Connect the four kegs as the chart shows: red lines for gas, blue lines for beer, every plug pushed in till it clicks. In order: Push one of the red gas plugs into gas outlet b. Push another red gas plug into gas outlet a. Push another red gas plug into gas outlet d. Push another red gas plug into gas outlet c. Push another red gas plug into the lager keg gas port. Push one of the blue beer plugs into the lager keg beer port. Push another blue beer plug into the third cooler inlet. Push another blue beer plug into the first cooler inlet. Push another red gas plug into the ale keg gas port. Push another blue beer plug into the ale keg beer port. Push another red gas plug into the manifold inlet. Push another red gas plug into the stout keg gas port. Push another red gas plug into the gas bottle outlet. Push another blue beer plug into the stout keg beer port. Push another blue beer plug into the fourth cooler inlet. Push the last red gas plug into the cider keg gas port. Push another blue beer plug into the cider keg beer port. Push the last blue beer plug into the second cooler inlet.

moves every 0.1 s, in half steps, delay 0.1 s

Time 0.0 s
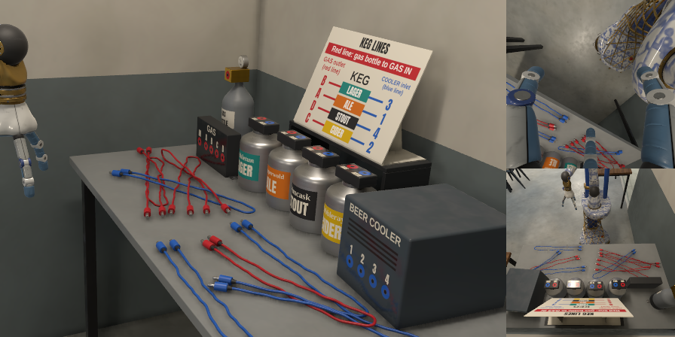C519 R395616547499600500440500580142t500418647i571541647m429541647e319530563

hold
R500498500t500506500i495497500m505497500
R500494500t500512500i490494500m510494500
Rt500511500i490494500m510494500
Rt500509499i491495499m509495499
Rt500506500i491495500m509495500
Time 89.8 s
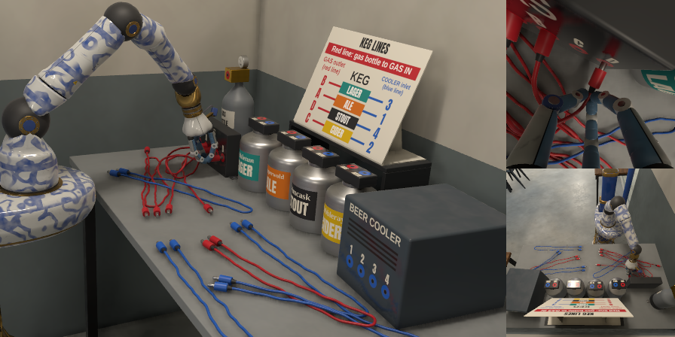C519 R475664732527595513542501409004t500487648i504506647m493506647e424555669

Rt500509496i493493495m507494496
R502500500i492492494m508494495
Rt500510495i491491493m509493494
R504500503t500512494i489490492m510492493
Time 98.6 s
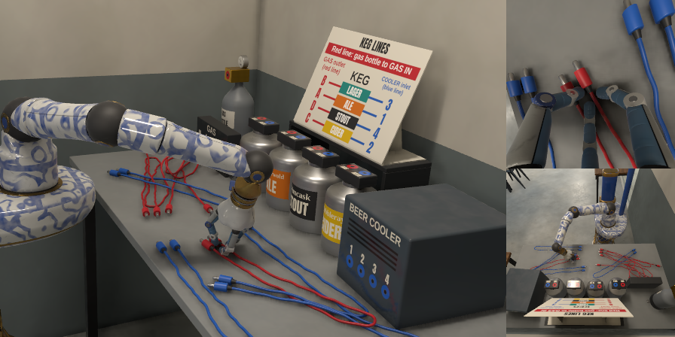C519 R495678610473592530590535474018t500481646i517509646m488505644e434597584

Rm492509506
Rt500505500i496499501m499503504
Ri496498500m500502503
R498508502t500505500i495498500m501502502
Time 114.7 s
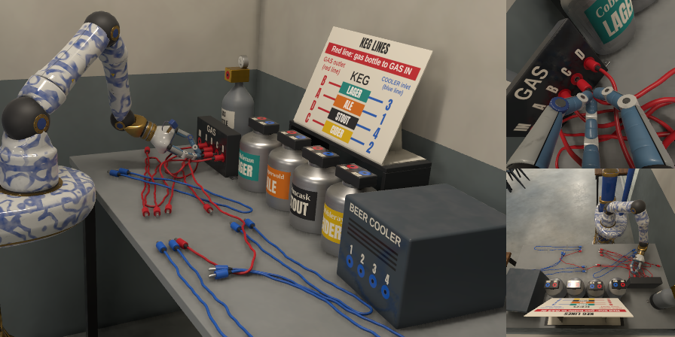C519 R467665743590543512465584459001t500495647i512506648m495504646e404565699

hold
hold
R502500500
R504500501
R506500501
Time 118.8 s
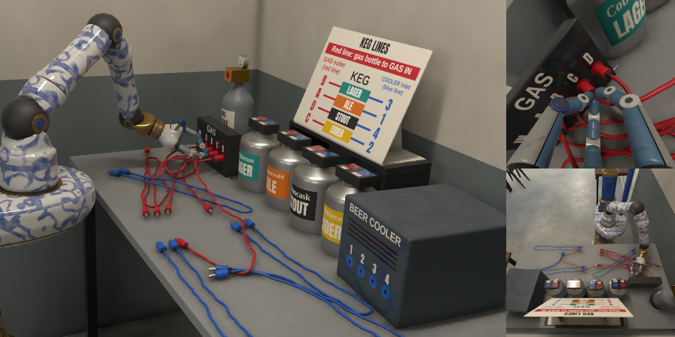C519 R473664746589543513465584458003t500497646i514509648m497509645e406567699

hold
hold
R512500502
R505500497
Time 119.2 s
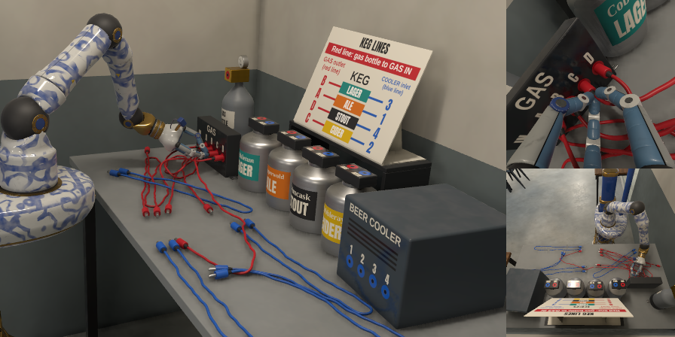C519 R473664747589544513465584458002t500498646i514508648m498508645e406567699

R501500496
R497500495
R497500495
hold
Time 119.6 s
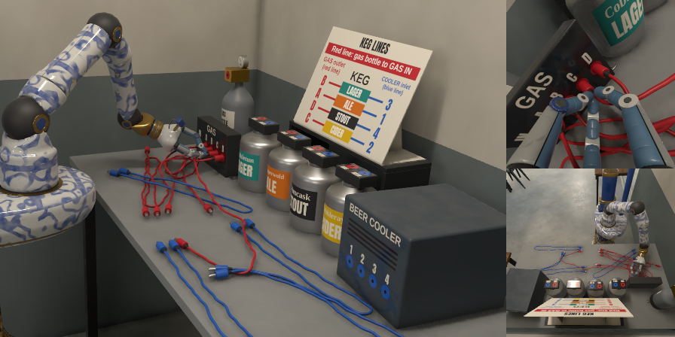C519 R472664746589543513465584459002t500496646i514506648m497507645e406566699

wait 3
R500502498
hold
hold
Rt500507496i487495493m505493496
Rt500508496i486494493m506492496
Rt500509496i485493492m507492495
Rt500507496i487494493m506493496
Rt500498499i493499496m498497499
Rt500489500i501503498m490502501
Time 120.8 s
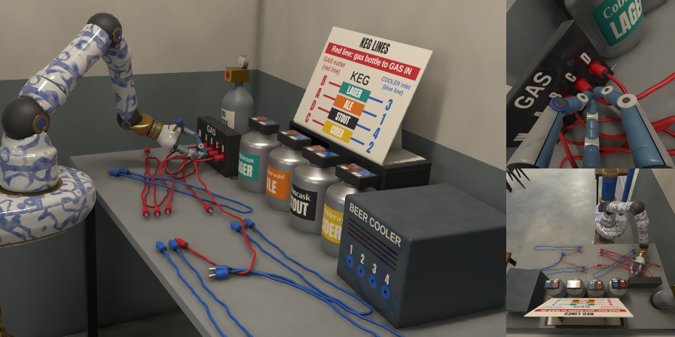C519 R472664745590543513465584459001t500496647i513505648m496506645e406566699

R500500500t500486500i503504498m487504501
Ri503505498m487505502
Ri503504499m488506502
Ri502503500m490506502
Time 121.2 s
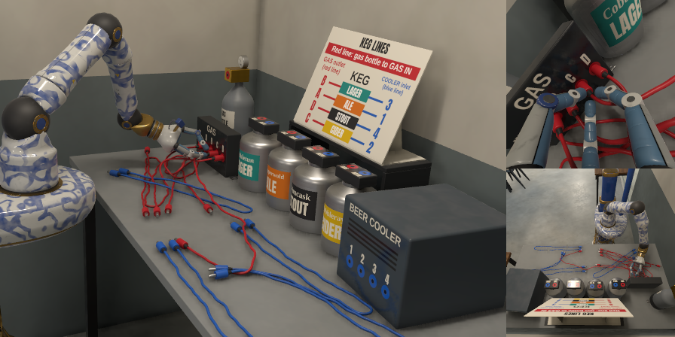C519 R472664745590543512465584459014t500484646i515507646m490505645e406566699

Rm491507502
R492498500i501502501m492507503
R484494501
R470482498i500500501m494507503
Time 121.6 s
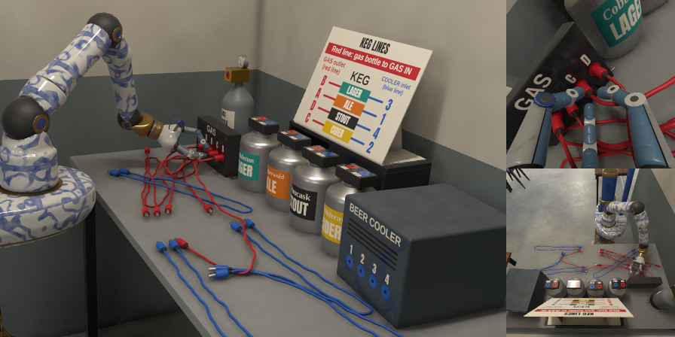C519 R472664745590542512466585459023t500481646i517510646m483508645e406566698

R454468497i499499500
R438456494i498499500
R432450492m497503501
R436450491i499499500m502499500
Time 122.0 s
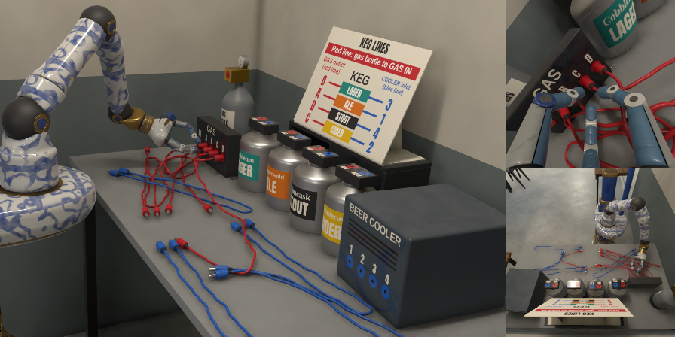C519 R465659744590542513466585459026t500481646i518511647m480513648e401560696

R444458493m505496499
R458468494
R472478496
R486488499m502498499
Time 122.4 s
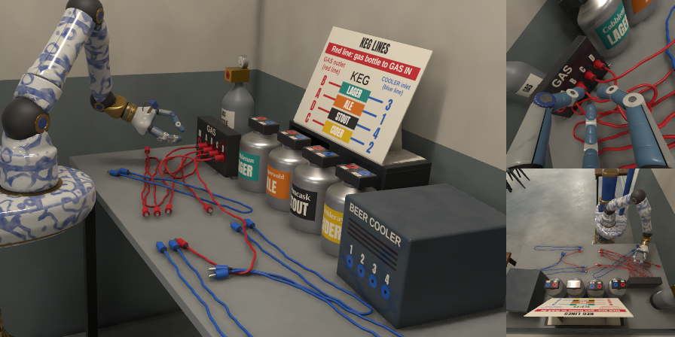C519 R452650743590542513466585459025t500481646i516510647m481512648e395553692

R494494499
hold
hold
hold
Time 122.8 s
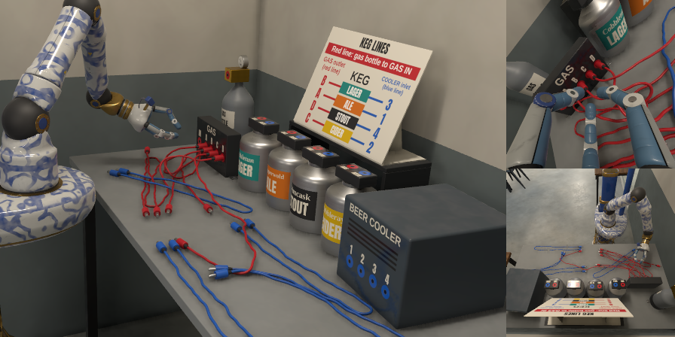C519 R450648742590542513466585459022t500481646i516510647m483510647e393552691

R507500487497502504500
R514498470496502507500
R526498442493506517500
R537496416487510526500
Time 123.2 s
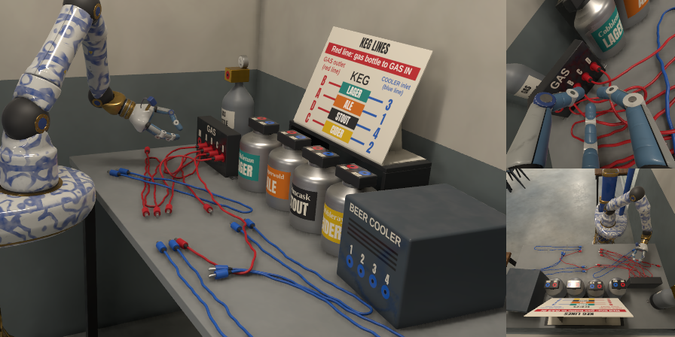C519 R451648739589545511463583458022t500481646i516510647m483510647e394550689

R545496397480514537500
R549496389474516546500
R551494388473518554500
R553494390474518556500
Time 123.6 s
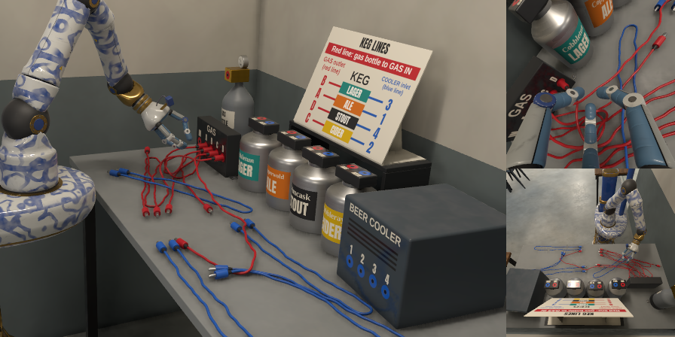C519 R461648716572569493437561452022t500481646i516509647m483509647e397542674

R553496390476518556500
R553498388476518556500
R553500388479516553500
R550506392483512545500
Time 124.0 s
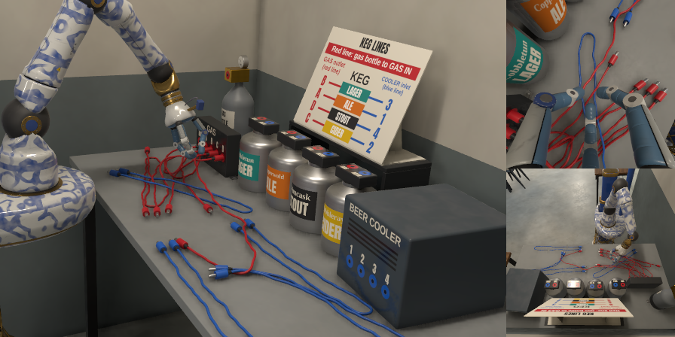C519 R471648692538588472414523454022t500481646i516509647m483509647e404540662

R540522412487508534500
R526538440490506520500
R514540470494504509500
R506530489
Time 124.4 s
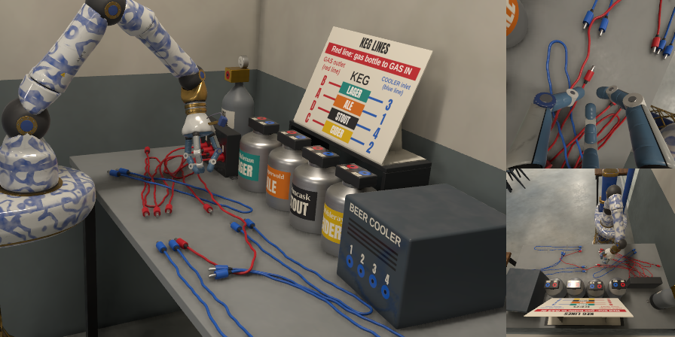C519 R477652676518591464409501458022t500481646i516509647m483509647e416545657

R500516498
hold
hold
hold
hold
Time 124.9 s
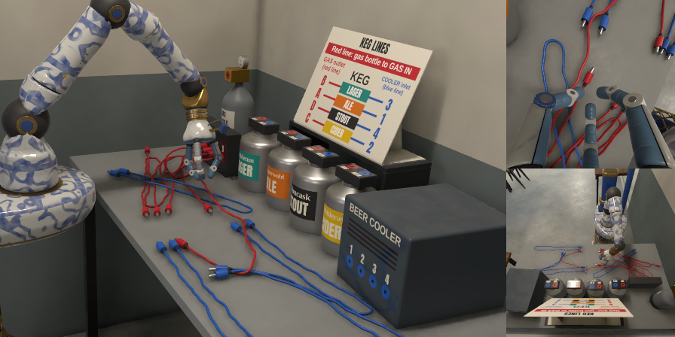C519 R478657674517591463409500459022t500481646i516509647m483509647e419547658

hold
R500498500
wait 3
R502512500
R500528498
R500548498500498500500
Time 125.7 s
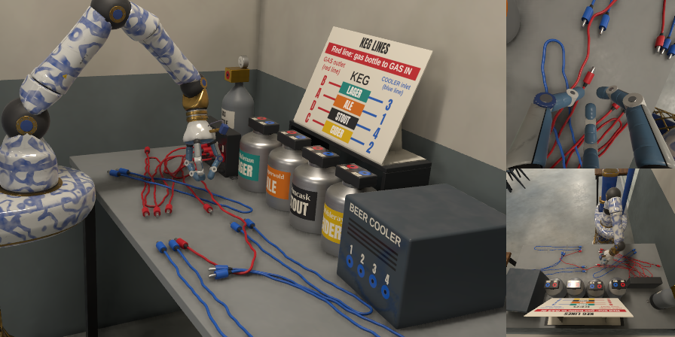C519 R478658674516591463409500459022t500481646i516509647m483509647e419547658

R500560498
R500560498
R500552498
R498540500
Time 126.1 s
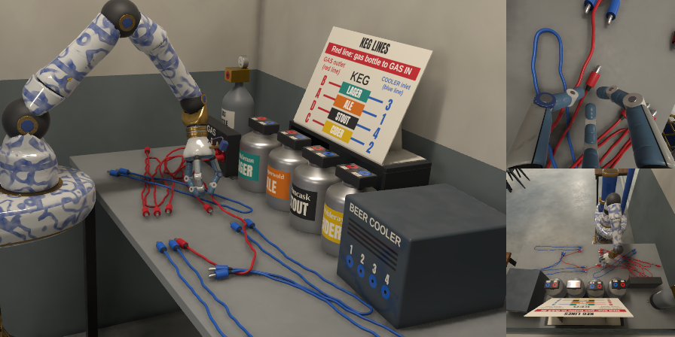C519 R478670674517591463409499458022t500481646i516509647m483509647e424552661

R500530500
R500522500
R500518500
R500514500
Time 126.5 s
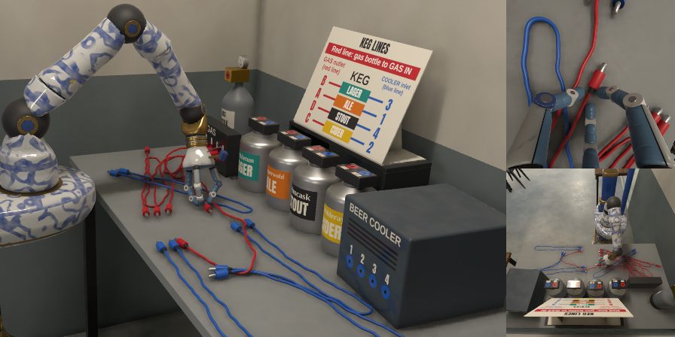C519 R478676674517591463409500458021t500481646i516509647m485509646e427556663

R500510498
Rm495502503
Rm493502504
Rm491503504
Rm490503505
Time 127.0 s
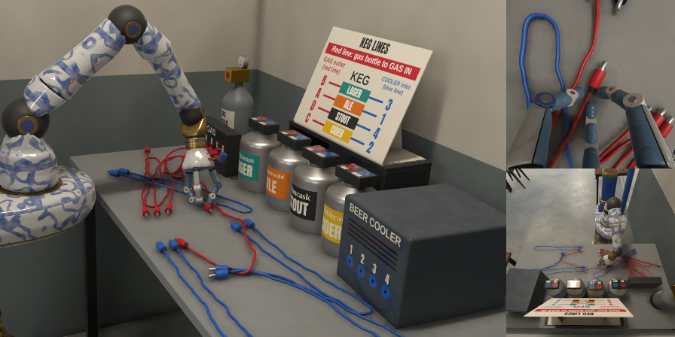C519 R478677674517591463409500458018t500481646i516509647m489508644e428556664

R502506498t500502500i497498500m494501504
Rt500504500i495497500m498500503
Rt500504500m499499503
Rt500504501i495497500m499499503
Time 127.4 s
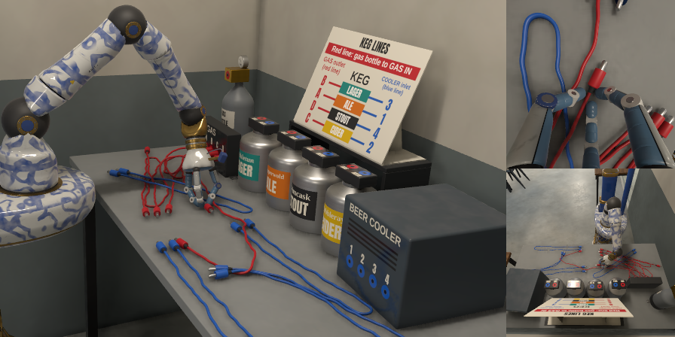C519 R478677674517591463409500458013t500483646i513508647m490507644e428557664

R500504498500500500500t500504500i495497499m499498502
Rt500505500i495497500m500498502
R498506498t500506500i495497500m501498502
Ri495497500
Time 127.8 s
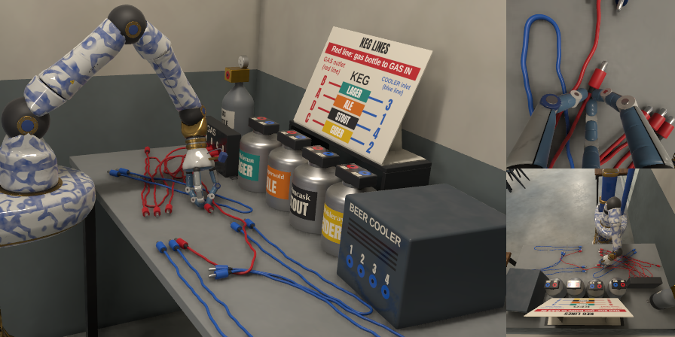C519 R478677674517591463409500458007t500486647i509506647m492506646e428556664

Ri494496499m502497501
Rt500503498i493495498m498499500
Rt500505498i495496498m500498500
Rt500509496i492494495m505496497
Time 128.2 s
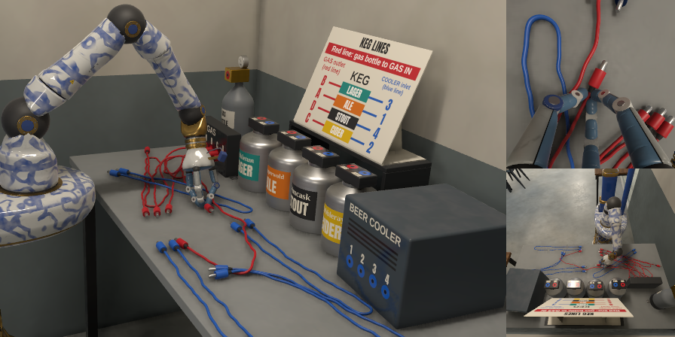C519 R478677674518591463409501458004t500486648i506505649m493505646e428556664

Rt500513495i489492492m509493495
Rt500514493i486491490m511492493
R499506496
R499498496
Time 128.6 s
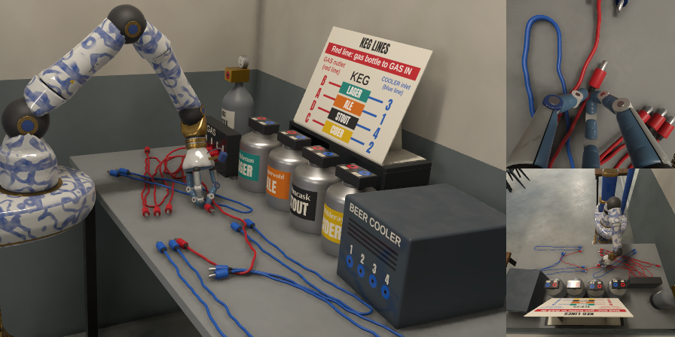C519 R478677674518591463409501458002t500487648i504505648m494505646e428556664

R498488498
R498464502t500512495i490492493m509494495
R497444504t500510496i493494495m506496497
R496430507t500509497i494494496m505496498
